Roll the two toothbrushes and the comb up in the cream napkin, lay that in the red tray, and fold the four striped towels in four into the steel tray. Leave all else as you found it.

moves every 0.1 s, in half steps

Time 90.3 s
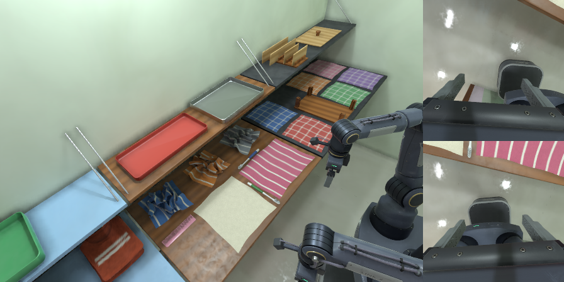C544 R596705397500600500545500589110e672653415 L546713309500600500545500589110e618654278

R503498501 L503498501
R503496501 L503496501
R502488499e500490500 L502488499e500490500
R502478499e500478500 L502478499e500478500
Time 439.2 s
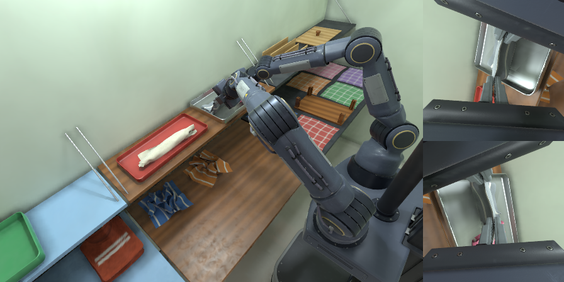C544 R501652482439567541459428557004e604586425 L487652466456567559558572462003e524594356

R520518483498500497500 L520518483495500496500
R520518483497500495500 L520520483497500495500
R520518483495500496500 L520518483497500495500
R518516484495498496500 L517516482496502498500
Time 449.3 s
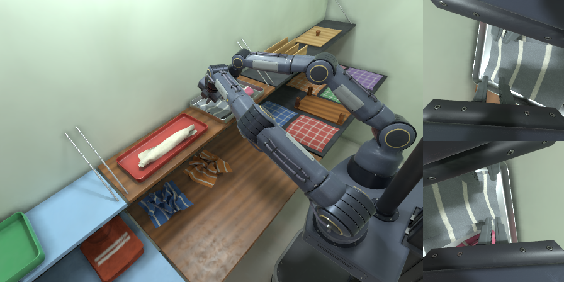C544 R488660500449581529447445564011e585611443 L474660485470582549567555450019e519618383

R569444490496498498520 L569446490498500497507
R575452495497498495500 L575454495496500498500
R572468502497498495503 L569468501495502496504
R564486512495500496500 L565484509495502496500
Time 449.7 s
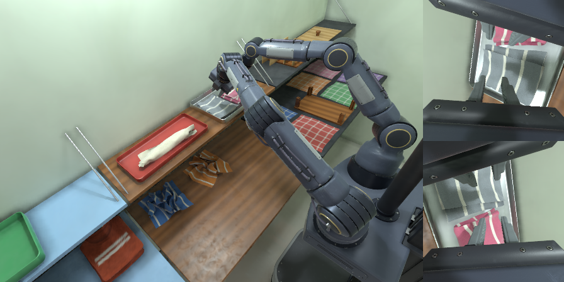C544 R501652500451583526445447565029e597599442 L487652484471583547567553448030e524610381

R561496518495500496504 L559496515497500495503
R561500523496498493500 L561500523496500493500
R561500526496498493504 L562502527494502494504
R562506532494500494500 L564506531494502494500
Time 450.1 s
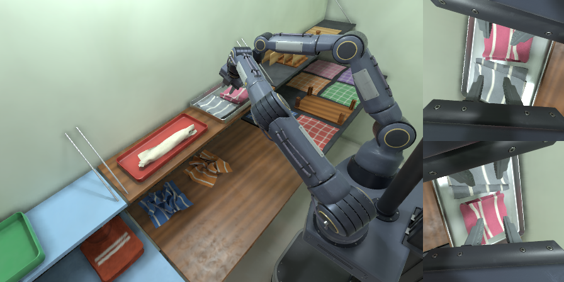C544 R515652505454586523443452566037e605595445 L501652490475586544569548446037e529610386

R563508536494500494503 L562510535495502496503
R564514542494498494500 L564514542497502495500
R558516544495498496500 L559516546497502495500
R537512529e505506516 L537512529
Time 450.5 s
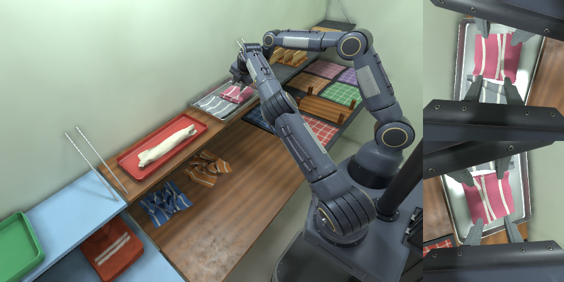C544 R527655514457588519441456568040e611595450 L513655499479588542570544444040e538616396

R515504509499500498500
L499498494500498500500
hold
L502498496500500500500
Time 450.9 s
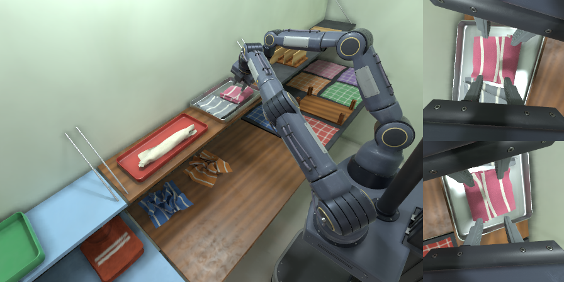C544 R528655514457588519440457568040e611595450 L514655499479589541571543444040e540618399

hold
hold
R501496494
R500496493 L499498494
hold
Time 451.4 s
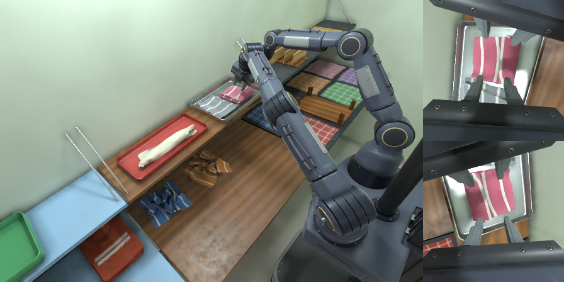C544 R528655514457588519441457568040e611594450 L514655499479589541570543444040e540618398

hold
hold
R496518498502500496500 L500520496502500496500
R492540498504500491497 L499540494502502492497e468512487
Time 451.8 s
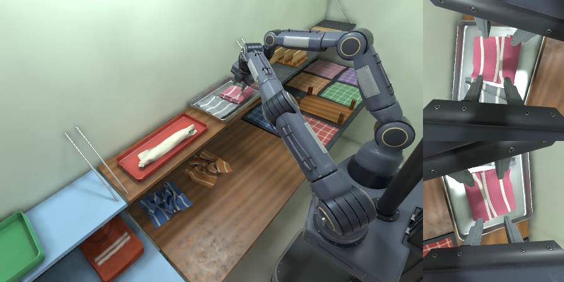C544 R528656514458589519440457568040e610595450 L514657499480588542571543444040e539618397

R487548499504498488500 L497546495504502491500
R489540502504498491500 L498540497504502491500
R496530500 L501532497503500493500
R500526500501502497500 L502526496
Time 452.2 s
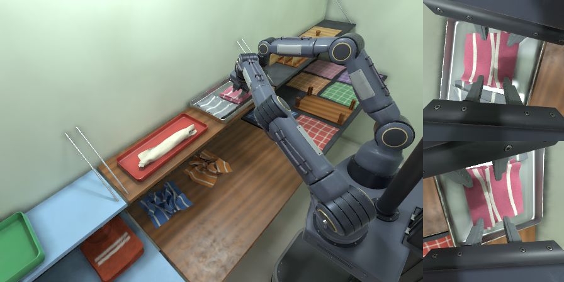C544 R526665515464591520437460566037e605599451 L513665499485589544573540444037e533619395

R500522500 L501522497499500498500
R498520501499500498497 L499520498499500498497
R498514501 L499516498499500498500
R499510498 L499510498
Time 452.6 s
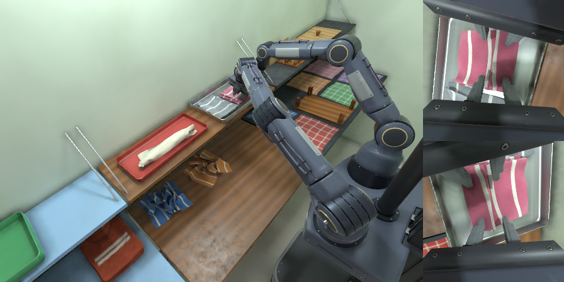C544 R525669515465591520437461567034e604600452 L513669499486589543573539444034e532621395

hold
hold
L501500497
hold
R501500497500500500493 L501500497500502500493
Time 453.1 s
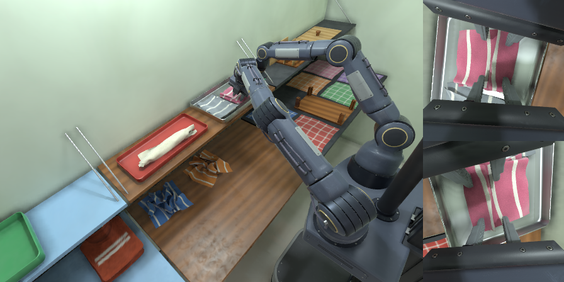C544 R525670515465591520437461567034e604601452 L513670499487589543573538444034e532622396

hold
L501500497500500500500
L501500497500500500493
R502500499500500500493 L501498497500500500493
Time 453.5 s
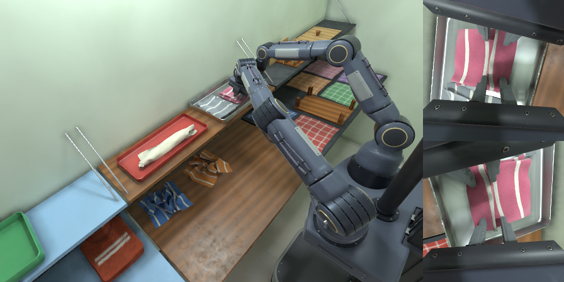C544 R525670515465591520437461567021e604601452 L512671499487589543573538443020e532622396

L501498497500500500493
R501498497500500500493 L501498497500500500493
L502498496500500500493
R501498497500500500495 L502498496500500500495
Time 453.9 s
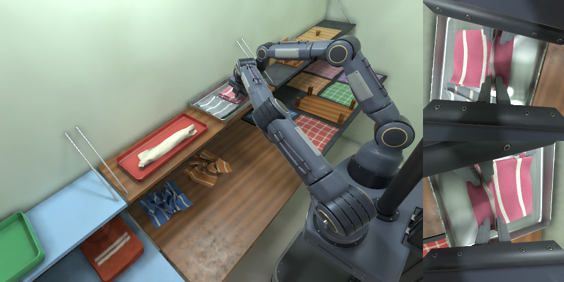C544 R525670515465591520436461567007e604601452 L513671499487589543573538443006e532622396

L501498497500500500497
R501498497500500500497 L501498497
L501498497500500500497
hold
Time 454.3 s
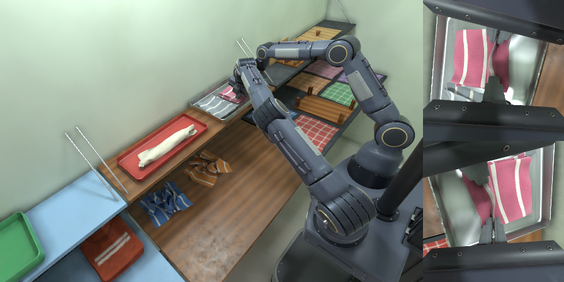C544 R525670515465591520436461567004e604601452 L512670499487590543573538443000e532622396

hold
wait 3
R506492494503500501500 L505492492503500501500
R510484489504500502500 L508484490504498502500
R513480487505500504500 L510480486505498504500
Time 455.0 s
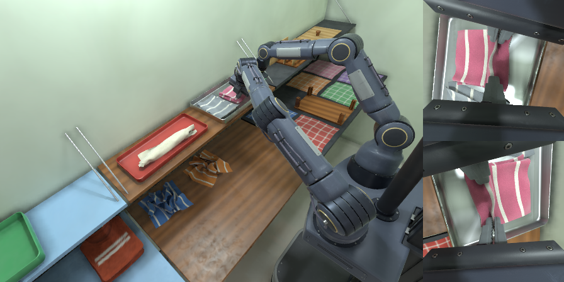C544 R526669514464591521437459566004e605599451 L513669498486589544573539444000e531620395

R515484486 L514484489503498505500
R516488488502500503500 L513486490503498505500
R518490487502502503500 L515488490
R521490485505502504500 L518488487504500502500
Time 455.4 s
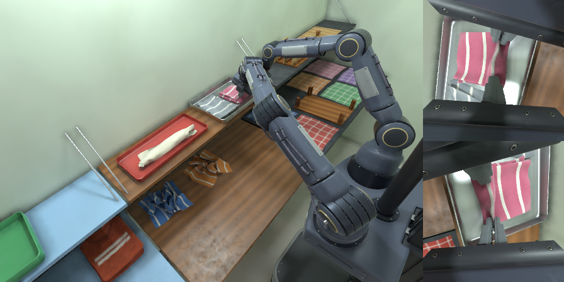C544 R529667512462589523439457566004e609595449 L516666497483587546573542446000e531615392

R522490482505500504500 L519492486504500502500
R522492482 L518492484505498504500
R523494483502500503500 L518494487
R520494487504500502500 L519494488502500503500
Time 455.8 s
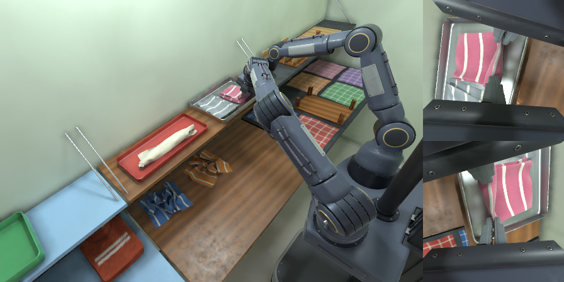C544 R534665509459588525440453565004e614590446 L520665494481586548572545447000e531611388

R519494488505500504500 L517496489503500505500
R516496488 L517496489505500504500
R516496488502502503500 L516498488504498502500
hold
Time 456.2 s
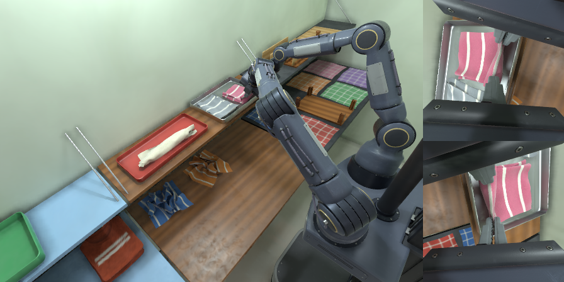C544 R537665507458586528441451564004e619587444 L523665492478584550571548449000e532607385

R503496498501500502500 L504498495
R502498499
hold
hold
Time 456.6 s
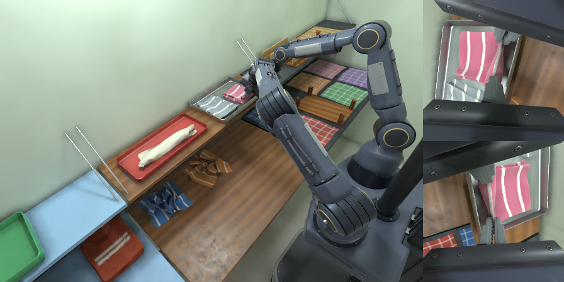C544 R537665507457586528441450564004e619587444 L523665492478584550571548449000e533607385

hold
hold
L502498499
hold
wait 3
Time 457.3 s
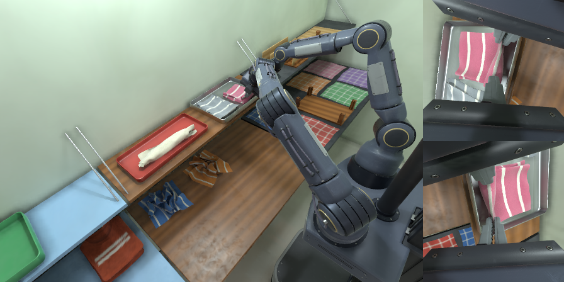C544 R537665507457586528441450564004e619587444 L523665493478584550571548449000e533607385

R501498497501500502510 L500494493
R501498497503500501516 L501490490498500501500
R502496496503500501500 L501486487
R504494495501500502500 L500484486498500504510
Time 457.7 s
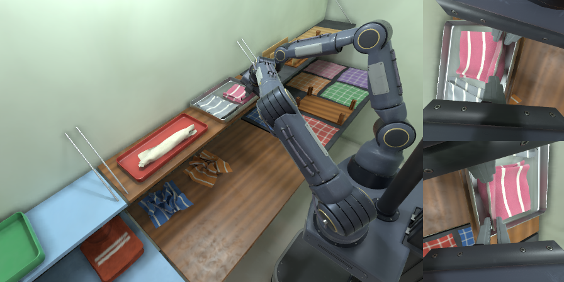C544 R537664507457586529441449563018e620587443 L523663491478584549571548449000e533606384

R506492494 L499484484498500504506
R506492494 L500484481498500504507
R506490491 L499484479
R508488490 L496482479498500501503
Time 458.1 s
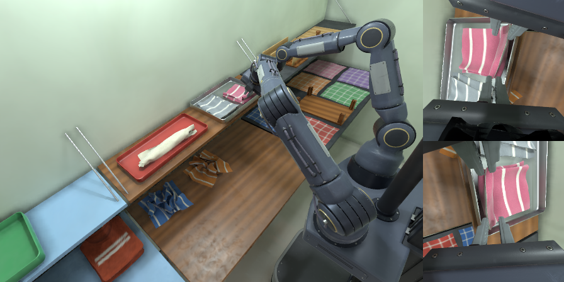C544 R538663506456585528442449563020e621586443 L523660488476584548570549448008e533603382

R508484490 L497482476497500502500
R506484491502500499503 L495482473497500502500
R506484491 L492480472497500502500
R503482493 L490478469497500502505
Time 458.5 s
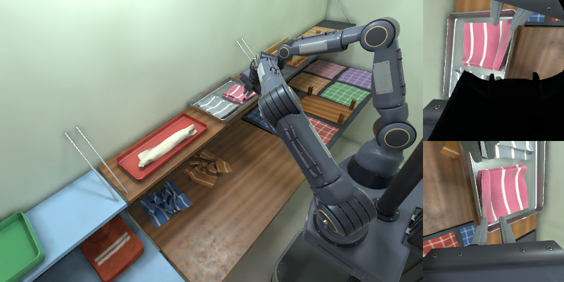C544 R540660505457585529441449563023e623585441 L521656483475585546569549447013e533600378

R495480496500500500495 L487474464495500503500
R487476499501500497490 L480470456493500504504e487488472
R474474500500500496500 L474468450492500503500
R463474502500500496495 L469468446492500503503
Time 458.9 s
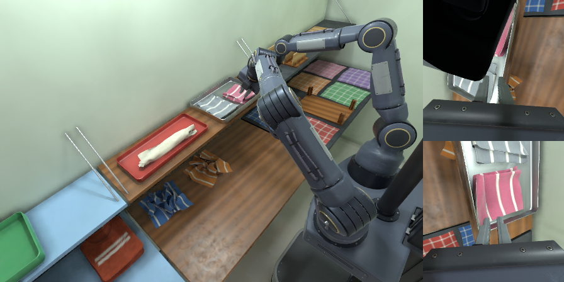C544 R536655505458586529440450563009e621585441 L516650474473587542568548445020e531597372

R456478502500500496500 L473470449492500503500
R453482504501500494500 L475476452492502503503
R452494506 L478484462493500504500
R448504507501500497500 L480488468495500503504
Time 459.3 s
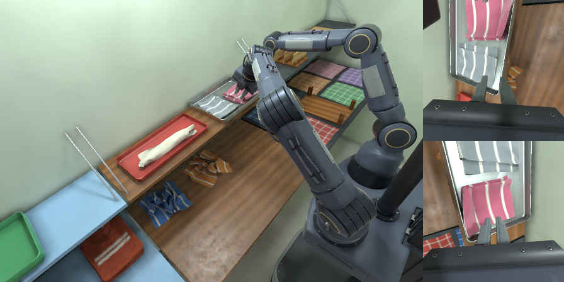C544 R526653507461588529439452563009e612589442 L511646466471588538566547442027e530594365

R445514511500500496500 L486492474497500502500
R437520513501500494491 L487494475498500501503
R433528514 L490496480499500503500
R435530513501500497500 L490498485497500502500
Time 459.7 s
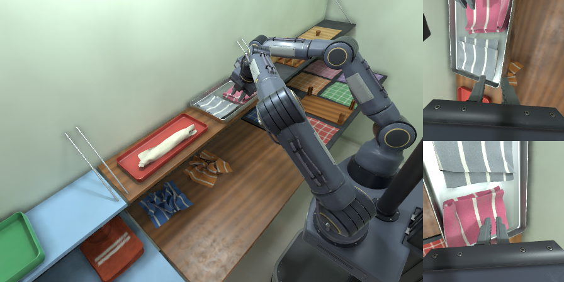C544 R514657509464589529437454563009e599599446 L508645462470588537566547441030e529592362

R456522509 L495498489
hold
hold
hold
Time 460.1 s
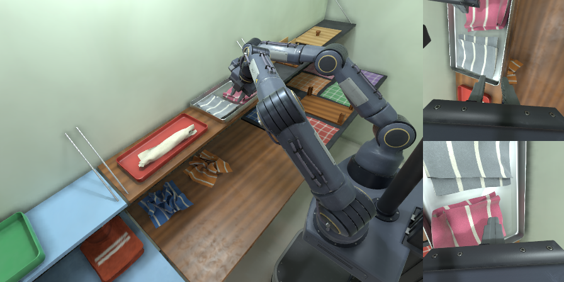C544 R509660511465589529437455563000e593605447 L508645461469588535566547441030e529592361

hold
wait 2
L502498499
R503498498
L502500499
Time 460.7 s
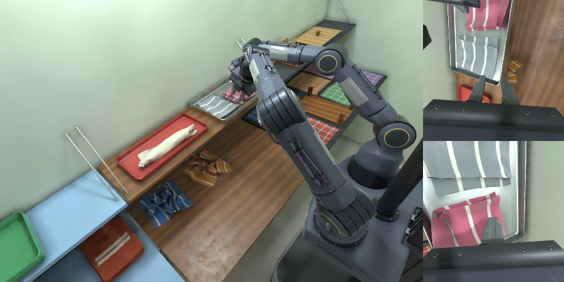C544 R509660511465589529437455563000e593605447 L508645461469588535566547441030e529592361

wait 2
L503498498
R502502499
R502516503
R501532506
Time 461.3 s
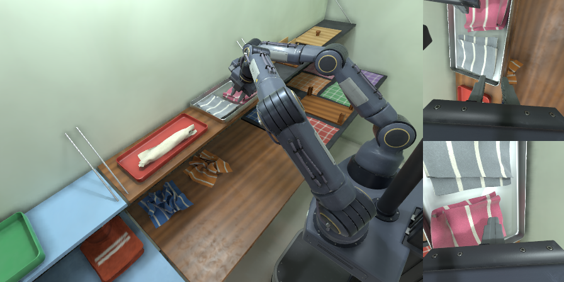C544 R509661511465589529437455563000e593606448 L508645461469588535566547441030e529592361

R500536507
R499530506
R501524502
R503522501
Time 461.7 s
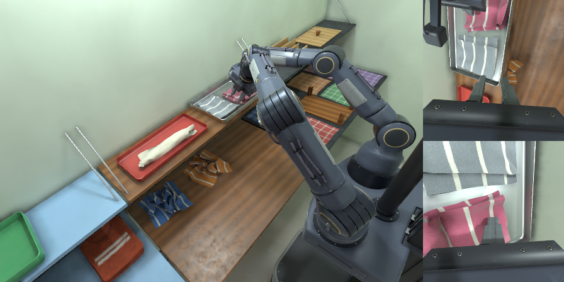C544 R508668513465589529437455563000e592608449 L508645461469588535566547441030e529592361

R503518501
R502516499
R502512499
R502508499
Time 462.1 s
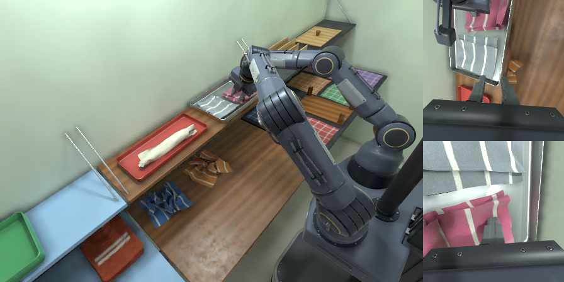C544 R508672513465589529437455563000e592608449 L508645461469588535566547441030e529592361

R502502499
hold
hold
hold
R496500505503500501500
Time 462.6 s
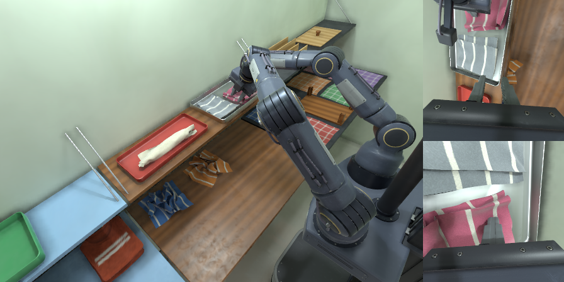C544 R508672513465589529437455563000e592608449 L508645461469588535566547441030e529592361

R490498511505500504500
R485498514506500506500
R485498514503500505500
R485498514503500505500
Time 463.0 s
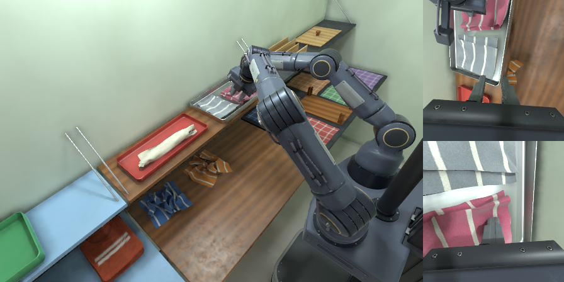C544 R505672516462587532438451561000e590611450 L508645461469588535566547441030e529592361

R488500515506500506500
R488500515506500506500
R488498515506500506500
R486498516505500504500
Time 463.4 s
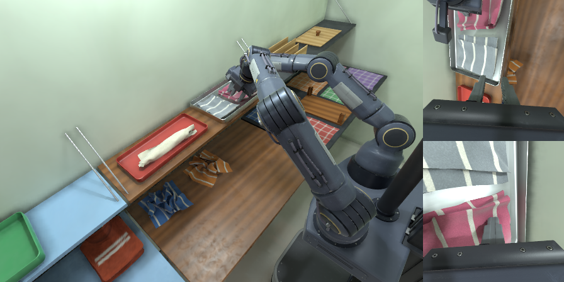C544 R502672520459584535440446559000e589614451 L508645461469588535566547441030e529592361

R487498513505500504500
R493498507
R498498501
hold
hold
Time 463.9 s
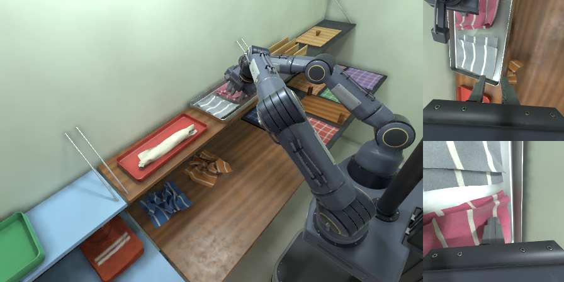C544 R501672521458583536441444559000e588616452 L508645461469588535566547441030e529592361

R503490498
R503480498
R504474495
R507474493497500499500
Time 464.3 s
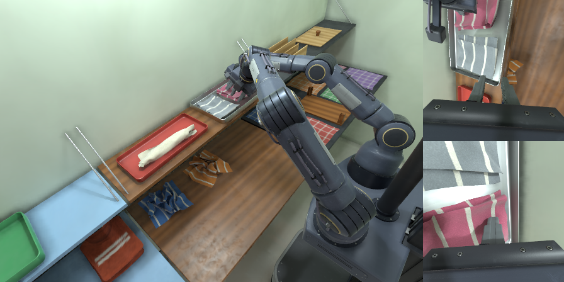C544 R501669521458583536441444559000e588615452 L508645461469588535566547441030e529592361

R509474492
R509476492498500497500
R513476483495500492500
R519476474490500485500
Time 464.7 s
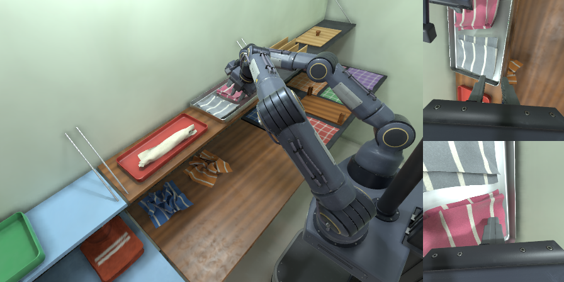C544 R503665519460585534440448560000e589614451 L508645461469588535566547441030e529592361

R528476461486500481500
R536478452485500479500
R542476443485500479500
R543476440488500481500
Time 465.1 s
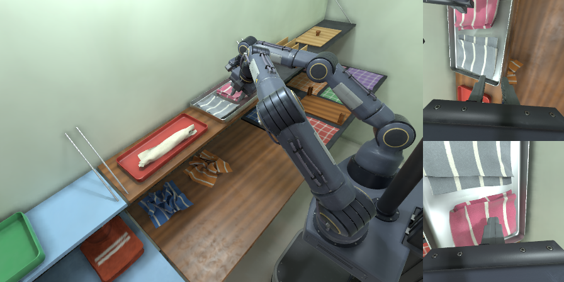C544 R509660511472593525433463565000e588612449 L508645461469588535566547441030e529592361

R530484458493500488500
R516494480
hold
R502500499
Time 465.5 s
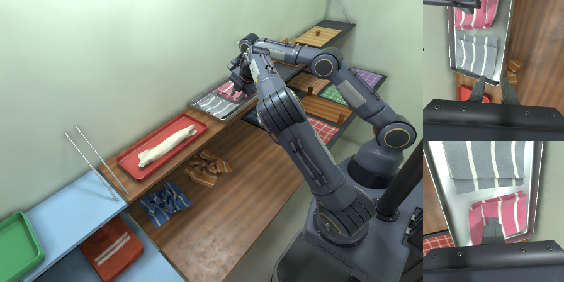C544 R512658505477595522432468566000e590608447 L508645461469588535566547441030e529592361

hold
hold
R500520486496500498500
R498538475494500494500e484512493
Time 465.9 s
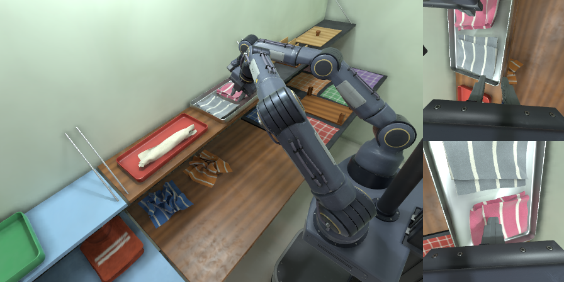C544 R512661504478596520431471566000e590609447 L508645461469588535566547441030e529592361

R499544472493498493500e483514492
R506532475493498493500
R512520478
R516512480498500497500 L502498499
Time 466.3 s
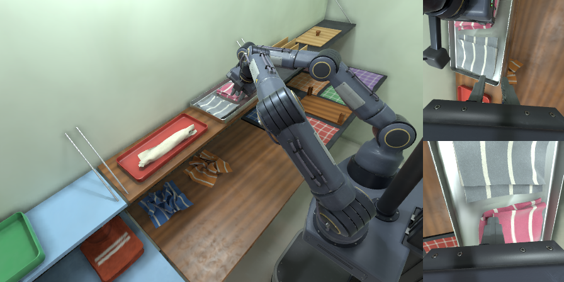C544 R513667500482597516430476567000e588609445 L508645461469588535566547441030e529592361

R519506481
R520506483499500498500
R522504482497500499500
R522504482
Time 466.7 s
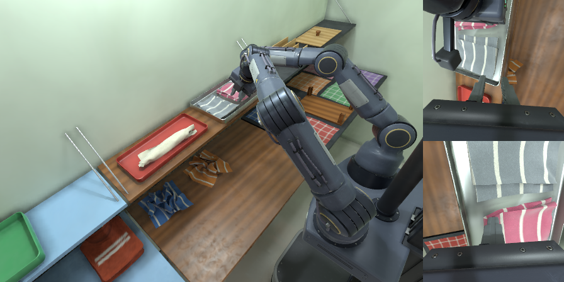C544 R517669496483597515429478567000e591604444 L508645461469588535566547441030e529592361

R519502481499500498500
R515500483
R515496486
R516490488501500502500
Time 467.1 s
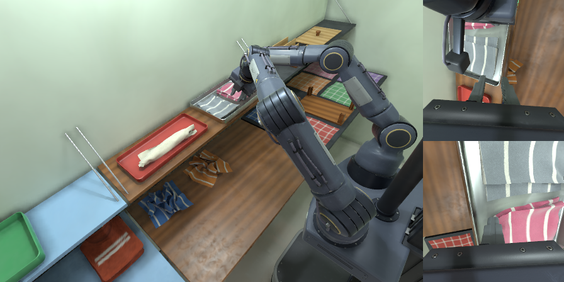C544 R520669493484598515429478567000e594600442 L508645461469588535566547441030e529592361

R513482487503500505500
R511476488506500506500
R510470489505500504500
R508470490505500504500
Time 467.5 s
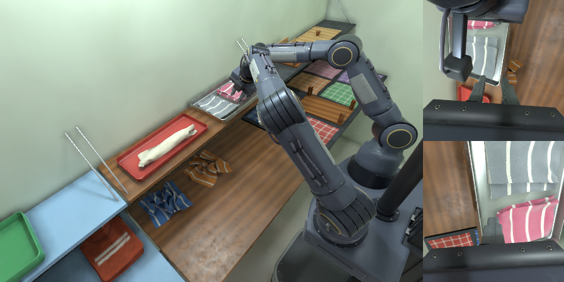C544 R522664491481596518430473566000e598595439 L508645461469588535566547441030e529592361

R506478494
R503492498
hold
hold
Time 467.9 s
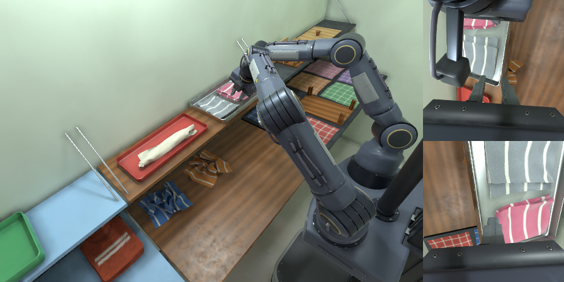C544 R522662491480596519430472566000e600594438 L508645461469588535566547441030e529592361

R515476467500500504510 L486502459499500498500
R526456436503502508500 L469506420498500497500
R531448417503500512500 L461510400499500494500
R524462421502500511516 L467518410499500494500
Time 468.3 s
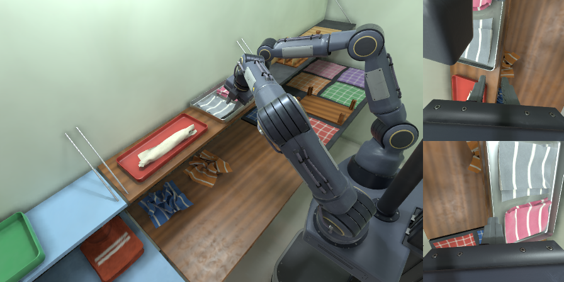C544 R526655479474594521432467566000e609586432 L502647446472590535567544440030e528589350

R517478433504500510500 L472526425497500495500
R511490439504500510512 L480528435496500493500
R507504444 L488532444
R504518446498500504504 L494538449498500497500
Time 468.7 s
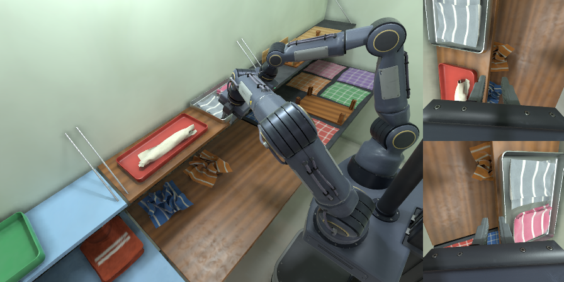C544 R528654466469592523434462565023e617581426 L497654433475591533568541439030e527587339

R498536447 L498548456
R496552448498500501503 L503558460498502497500
R494568449498500501500 L503566463
R492574453497500502504e469506481 L500570467499500498500
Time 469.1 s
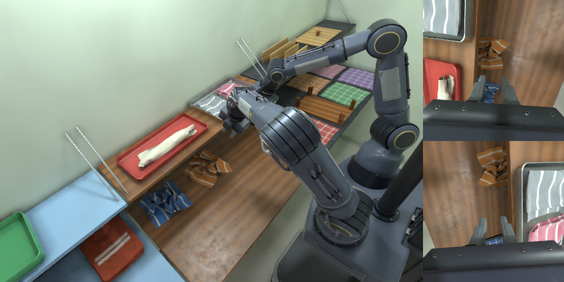C544 R526666456468592521435462566030e615580423 L497666425477592532569539438030e527587334

R489576460 L498572471499500498500
R487578464498500501500 L496576474
R483580468 L492578479499500498500e472522508
R479580473 L489580486
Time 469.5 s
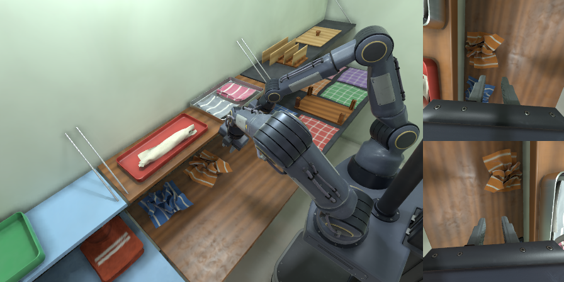C544 R523682449468592520435463566030e606584420 L495682421478592532569537438030e524589335

R476580477 L488582489
R478588476 L486588490
R479590478 L486588490
R478590481 L486588492
